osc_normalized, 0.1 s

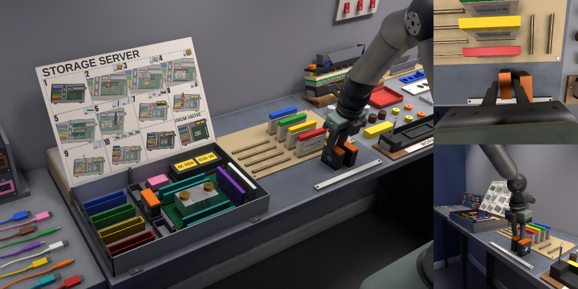R 514 -108 57, 14 1 -99, 5 -100 -1, 33. Camera -227 790 825, 68 -46 -57, -53 -85 4

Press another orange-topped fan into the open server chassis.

[-0.001, -0.001, -0.013, 0.000, 0.000, 0.000, 0.39]
